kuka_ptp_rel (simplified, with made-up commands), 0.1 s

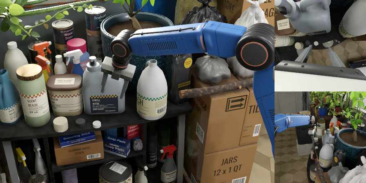R joints -46 21 87 -7 55 78, 847 489 202, 28 14 -95, -44 -86 -25, 73. Camera -460 764 1112, 79 -23 -56, -28 -96 0

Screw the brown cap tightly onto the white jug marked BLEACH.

PTP_REL {A1 -0.26, A2 3.74, A3 -4.68, A4 1.51, A5 4.29, A6 -3.38}
GRIP(64.6)
